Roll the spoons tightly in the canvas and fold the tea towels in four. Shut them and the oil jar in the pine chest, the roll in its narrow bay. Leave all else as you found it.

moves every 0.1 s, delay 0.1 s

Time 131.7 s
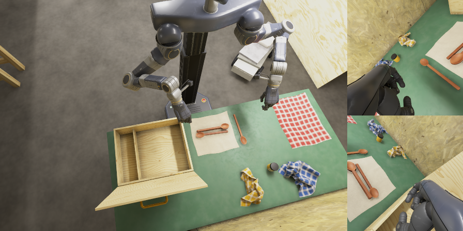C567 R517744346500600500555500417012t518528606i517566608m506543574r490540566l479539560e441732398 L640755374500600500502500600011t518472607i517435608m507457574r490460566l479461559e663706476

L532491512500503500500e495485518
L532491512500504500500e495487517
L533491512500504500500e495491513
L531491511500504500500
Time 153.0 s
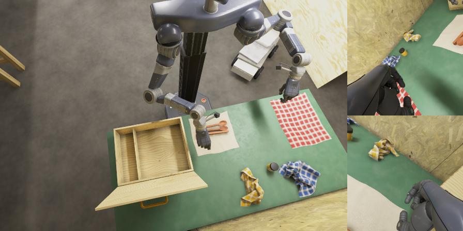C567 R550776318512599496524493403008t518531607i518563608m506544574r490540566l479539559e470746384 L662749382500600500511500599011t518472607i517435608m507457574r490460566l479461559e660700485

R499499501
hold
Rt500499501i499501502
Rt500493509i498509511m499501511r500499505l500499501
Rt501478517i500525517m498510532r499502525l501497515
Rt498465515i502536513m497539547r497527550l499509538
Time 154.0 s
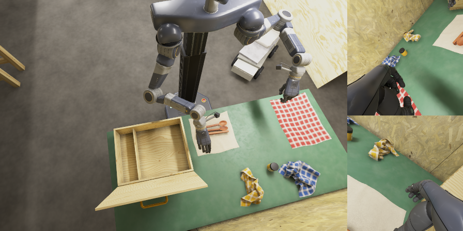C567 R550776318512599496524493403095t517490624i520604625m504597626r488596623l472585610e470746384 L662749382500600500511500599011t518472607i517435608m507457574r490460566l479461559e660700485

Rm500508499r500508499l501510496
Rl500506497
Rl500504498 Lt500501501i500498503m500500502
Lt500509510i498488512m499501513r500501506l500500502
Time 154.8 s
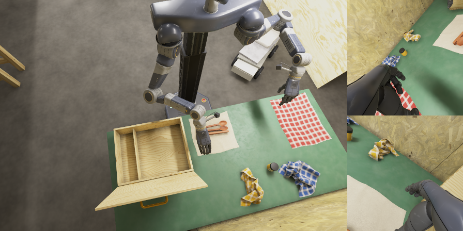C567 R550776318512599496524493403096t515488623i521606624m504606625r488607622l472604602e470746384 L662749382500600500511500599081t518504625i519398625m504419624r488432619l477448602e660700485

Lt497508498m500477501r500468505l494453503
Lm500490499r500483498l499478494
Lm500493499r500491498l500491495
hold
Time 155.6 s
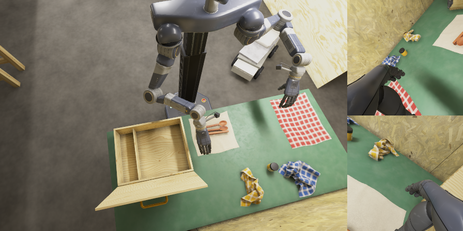C567 R550776318512599496524493403096t515488623i521606624m504606625r488607622l472604602e470746384 L662749382500600500511500599096t515513623i521394624m504394625r488394621l472396602e660700485

Ll501502502
Li499500500m500504500
Li498500500m500524497r500515502l501506503
Li496500500m500550480r500543493l502527506
Li495500500m502555456r502562465l506557490
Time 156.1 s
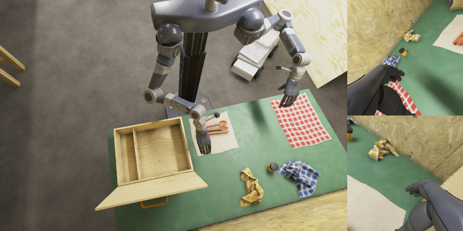C567 R550776318512599496524493403096t515488623i521606624m504606625r488607622l472604602e470746384 L662749382500600500511500599090t515512623i519394624m504420621r488412623l473406607e660700485

Lm502535457r502548448l507558462
Lm502513473r502523457l504533455
Lr501504480l501508467
Lm500501495l499498488
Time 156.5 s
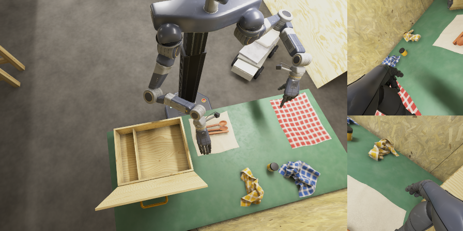C567 R550776318512599496524493403096t515488623i521606624m504606625r488607622l472604602e470746384 L662749382500600500511500599072t515512623i515394624m506456578r490461571l478462565e660700485

Lr500499495l501500496
Lm500500497l501500498
hold
Lt500498500i500504501l500500499
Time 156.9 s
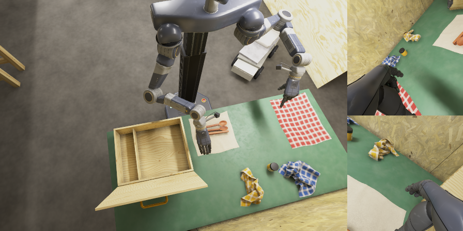C567 R550776318512599496524493403096t515488623i521606624m504606625r488607622l472604602e470746384 L662749382500600500511500599073t515513623i515394624m506456575r490460567l479461560e660700485

L494501500t500490501i500516501
L487503498500498500500t500488502i500517498
L477505495500497500500t500487499i500514493
L470508492500496500500t500488493i501513483
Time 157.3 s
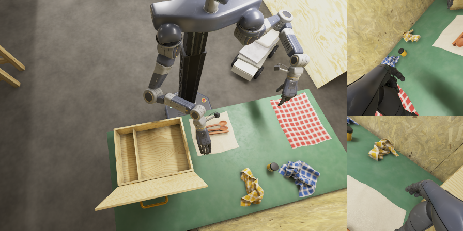C567 R550776318512599496524493403096t515488623i521606624m504606625r488607622l472604602e470746384 L657750381500600500508500600051t515501624i515413622m506456575r490460566l479461560e660701484

L466509491500496500500t500488488i501511486
L466509491500496500500t500488484i501510490e507504486
L466509491500496500500t501488488i501510497
L466510491500495500500t501487493i500505499
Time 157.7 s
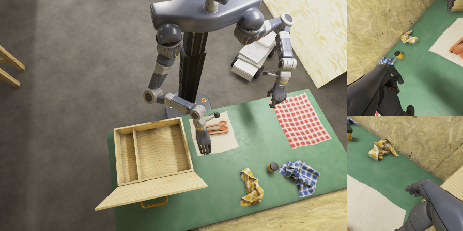C567 R550776318512599496524493403096t515488623i521606624m504606625r488607622l472604602e470746384 L643755376500600500502500600028t516484609i517427607m506456575r490460566l479461560e663703478

L466510492500495500500i500505500
L466509492499495500500t501495500i500500501
L466509491499496500500t500502499i501502499m500500498r500500498l500500499
L467509491500496500500t500501500i500503500m500500499r500501500
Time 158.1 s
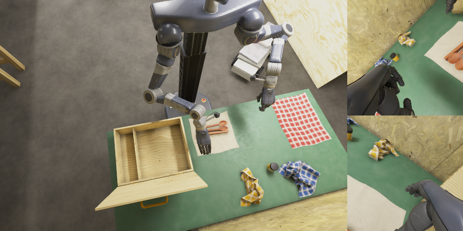C567 R550776318512599496524493403096t515488623i521606624m504606625r488607622l472604602e470746384 L630759373500600500496500600017t517476607i517431608m506456574r490460566l479461560e664710471

L467510491500495500500t500498500m500500501r500500501
L466510491500495500500m500500501r500500501
L467510492500496500500t501496500l500500501e493522464
L467510492500496500500t500499499i500503499m500500499r500500499l501500500
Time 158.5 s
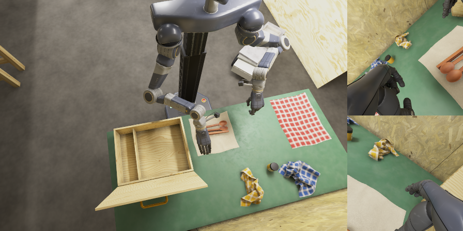C567 R550776318512599496524493403096t515488623i521606624m504606625r488607622l472604602e470746384 L616763368499600500489500599015t517475607i517433608m506456574r490460566l478461559e662722458

L467511492500496499500t500501500i500501500
L467512491500497499500t500500499i500501500
L467512491500498500500t500500501i500499500m500500501r500500501
L468512491t500499500i500501500r500499500
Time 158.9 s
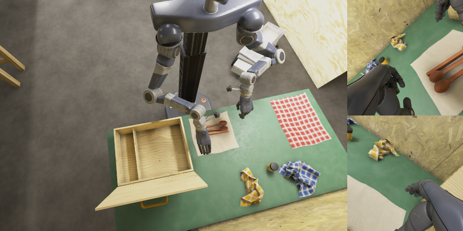C567 R550776318512599496524493403096t515488623i521606624m504606625r488607622l472604602e470746384 L602768364500600500484500599014t517474606i517435608m506457573r490460566l479461559e657732443

L468512491500499500500t500499500i500499500e481515472
L468513491500498500500e479514472
L468513491t500499500
L468514491499498500500
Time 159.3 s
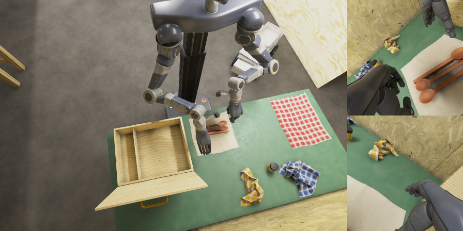C567 R550776318512599496524493403096t515488623i521606624m504606625r488607622l472604602e470746384 L588774360500600501482499598013t517473606i517434608m506457574r490459566l479461559e648739430

L470514492
L471516493500499500500
L473519493500499500500e479508484
L476521494e482506487
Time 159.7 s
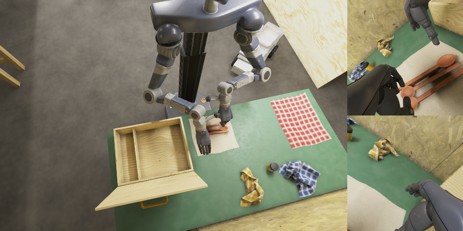C567 R550776318512599496524493403096t515488623i521606624m504606625r488607622l472604602e470746384 L573782355500600501479499598012t517472606i517433608m506457574r490459566l479461559e635746420

L481520496e486505492
L487516497r500501500
L493510499
hold
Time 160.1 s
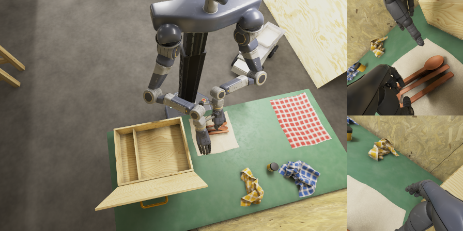C567 R550776318512599496524493403096t515488623i521606624m504606625r488607622l472604602e470746384 L567790354500600501479499598012t517472606i517433608m506457574r490460566l479461559e630747418

hold
hold
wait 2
L501499500
hold
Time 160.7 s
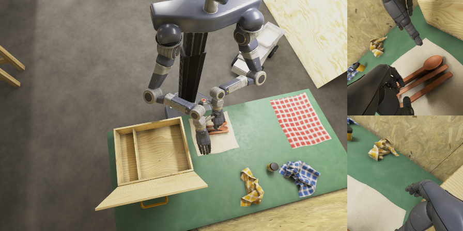C567 R550776318512599496524493403096t515488623i521606624m504606625r488607622l472604602e470746384 L567790354500600500479500598012t517472606i517433608m506457574r490460566l479461559e631747418

L501499501
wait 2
L500502502i500501500
L500504502t500497499i500503499m500500498r500499499l500500499
L500506502500499500500t500499500i500502500m500499500r500499500l500500501
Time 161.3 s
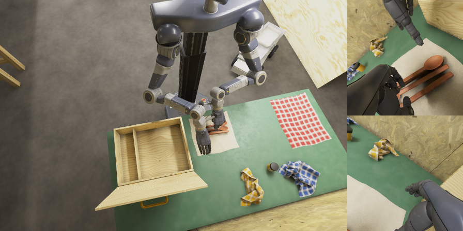C567 R550776318512599496524493403096t515488623i521606624m504606625r488607622l472604602e470746384 L567790354500600500479500598012t517472606i517434608m506457574r490460566l479461559e631748418

L501507503t500498499i500502499m500500499l500499500
L501508503t500501500i500500501m500500501r500500501l500500501
L501508503499500500500t500500501
L500509503
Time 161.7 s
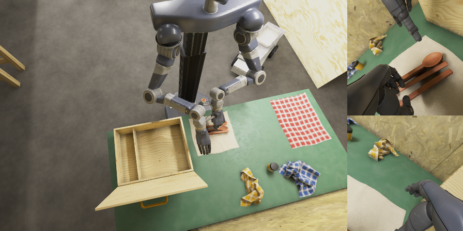C567 R550776318512599496524493403096t515488623i521606624m504606625r488607622l472604602e470746384 L568793354500600501478499598010t517470606i518436607m506456573r490459566l479461559e630748420

L500509503
L500508502
L501508501
L501509501
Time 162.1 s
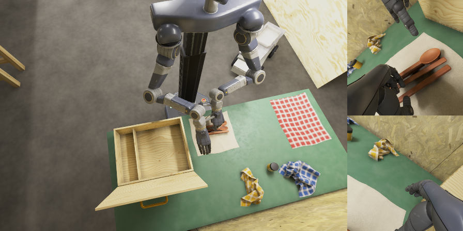C567 R550776318512599496524493403096t515488623i521606624m504606625r488607622l472604602e470746384 L568797355500600500479500598010t517471607i518435608m506457574r490460566l479461560e630749422

L500509501
L500507501
L500504501
L500502501
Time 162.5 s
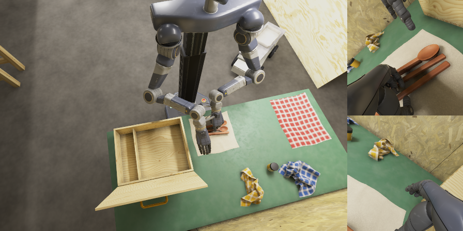C567 R550776318512599496524493403096t515488623i521606624m504606625r488607622l472604602e470746384 L568801355500600500478500598010t517471607i518436608m506457574r490460566l479461560e630749422

hold
hold
hold
hold
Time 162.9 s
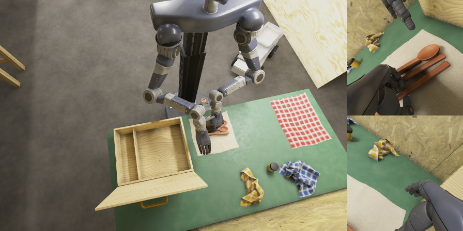C567 R550776318512599496524493403096t515488623i521606624m504606625r488607622l472604602e470746384 L568801355500600499478501598010t517471607i518435608m506457574r490460566l479461560e630749422

hold
L500501502
hold
hold
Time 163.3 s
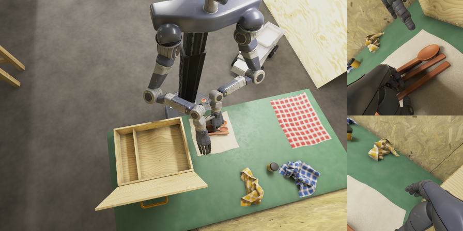C567 R550776318512599496524493403096t515488623i521606624m504606625r488607622l472604602e470746384 L568801355500600499478501598010t517471607i518435608m506456574r490460566l479461560e630749422

L500500502i500501500
hold
L500501501
hold
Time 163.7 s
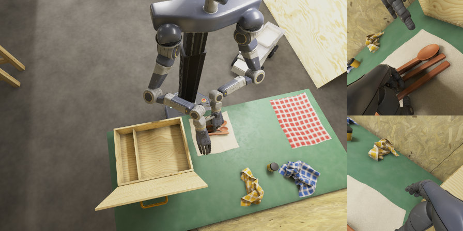C567 R550776318512599496524493403096t515488623i521606624m504606625r488607622l472604602e470746384 L568801355500600499478500598010t517471607i518435608m506456574r490460566l479461560e630749422

hold
L500499502
Li500500499
L499499503
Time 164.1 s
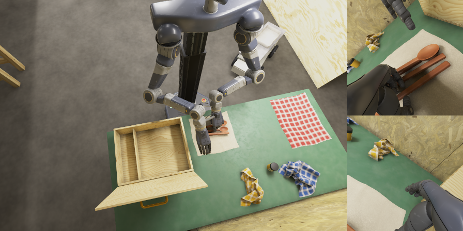C567 R550776318512599496524493403096t515488623i521606624m504606625r488607622l472604602e470746384 L568801355500600500478500598010t517471607i518436608m506456574r490460566l479461560e630749422

L499499504i500499500
L499499505i500500501
L499499505
L499500505
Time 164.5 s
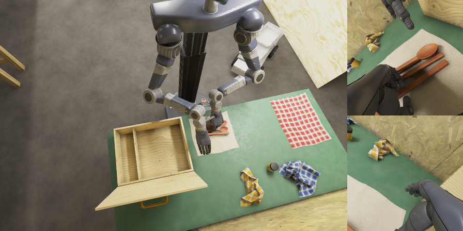C567 R550776318512599496524493403096t515488623i521606624m504606625r488607622l472604602e470746384 L567801356500600500478500598010t517471607i518435608m506456574r490460566l479461560e630750423

L499500504
L500500504
L500501504
L500502503
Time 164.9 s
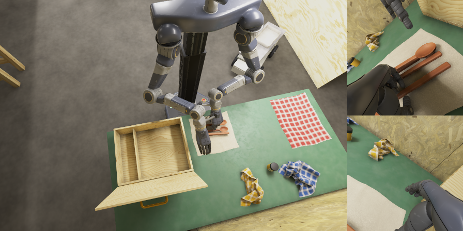C567 R550776318512599496524493403096t515488623i521606624m504606625r488607622l472604602e470746384 L567801358500600500478500598010t517471607i518435608m506456574r490460566l479461560e630750424

L499502503
L500502502
L500502502
hold
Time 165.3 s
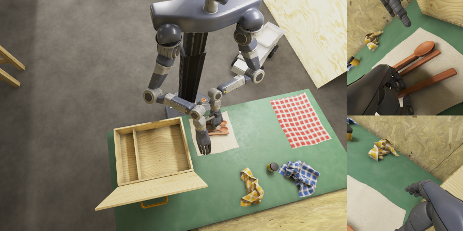C567 R550776318512599496524493403096t515488623i521606624m504606625r488607622l472604602e470746384 L567802359500600500478500598010t517471607i518435608m506456574r490460566l479461560e630750424

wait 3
L500500501
hold
L500501501
hold
hold
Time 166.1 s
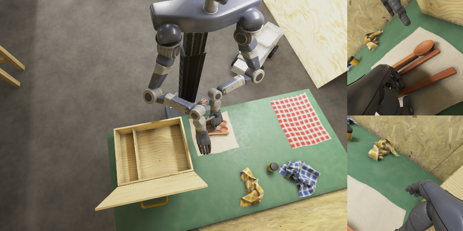C567 R550776318512599496524493403096t515488623i521606624m504606625r488607622l472604602e470746384 L567802359500600500478500598010t517471607i518435608m506456574r490460566l479461560e630750424

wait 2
Lt500495500i500505500
hold
L500500501i501506500
Li501506500
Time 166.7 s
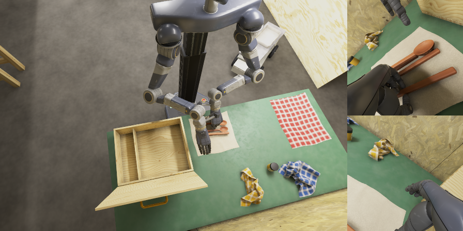C567 R550776318512599496524493403096t515488623i521606624m504606625r488607622l472604602e470746384 L567802359500600500478500598004t517466607i518439608m506456574r490460566l479461560e630750424

Lt500501499i500501499
Lt501500498i501503498m500500499r500500499l500500499
Lt501497497i501505497m500500497r500500497l501500497
hold
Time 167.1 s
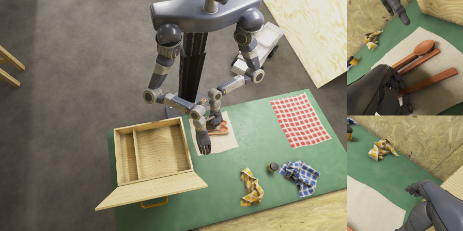C567 R550776318512599496524493403096t515488623i521606624m504606625r488607622l472604602e470746384 L567803359500600500478500598003t518467606i519442608m506456573r490460565l479461559e630750424

Lt500497499m500500497r500500497
Lm500500497r500500497l500500497
Lt500497499m500500497
Lm500500497r500500497
